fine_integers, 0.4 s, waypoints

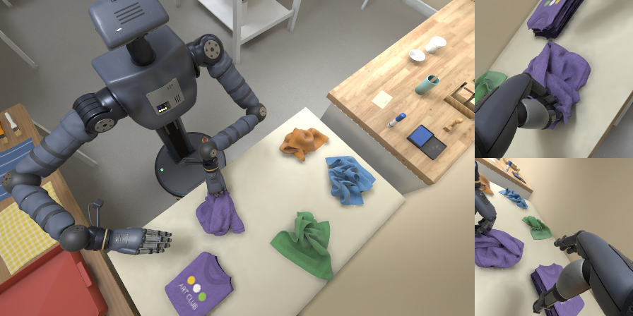R 478 -316 1022, 28 33 -90, 58 69 43, 96, tips 15 -12 123, 21 106 124, 4 106 125, -13 107 122, -28 104 102. L 428 -47 846, 0 0 -100, -90 43 0, 0, tips 16 -42 125, 21 -56 126, 4 -54 126, -13 -47 121, -27 -49 109. Base. Camera 684 -140 1839, -29 26 -92, 63 78 2
47808,-31637,102209,10066,27491,6176,9600,1499,-1207,12305,2111,10568,12423,396,10635,12531,-1254,10673,12161,-2816,10439,10221,42818,-4743,84644,16771,-26553,-30,0,1566,-4196,12459,2051,-5575,12647,427,-5430,12572,-1261,-4709,12125,-2720,-4941,10947,0,0,0

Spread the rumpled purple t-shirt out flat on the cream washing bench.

47776,-31622,102229,9970,27390,6068,9600,1492,-1200,12307,2113,10562,12425,393,10631,12533,-1256,10666,12164,-2816,10434,10224,43872,-4093,88839,16902,-26473,55,0,2018,-7823,10459,1917,-3301,11574,482,-4321,12036,-1256,-4688,12118,-2765,-4898,10944,-1,0,0
